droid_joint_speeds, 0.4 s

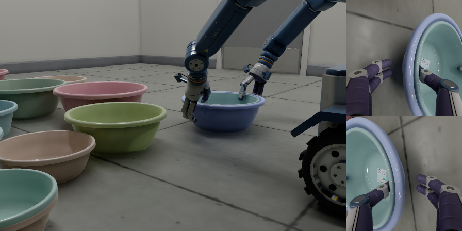R joints 92 18 43 41 -48 53, 689 -297 87, 25 43 -87, -9 -88 -47, 45, tips 0 -29 145, 12 33 146, -12 33 146. L joints 89 -13 41 55 -30 58, 718 -21 85, 34 -50 -80, -9 -86 50, 44, tips 0 28 144, 12 -33 146, -12 -33 147. Torso joints 48. Camera 70 878 330, 63 -75 -23, -77 -64 0

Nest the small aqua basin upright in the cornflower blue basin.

[0.14, 0.00, 0.17, -0.03, 0.05, 0.00, 0.72, 0.000, -0.007, 0.002, 0.000, 0.000, 0.000, 0.000, 0.000, 0.000, 0.13, -0.03, 0.15, 0.08, 0.02, -0.04, 0.69, 0.000, 0.012, 0.006, 0.000, 0.000, 0.000, 0.000, 0.000, 0.000, 0.001]
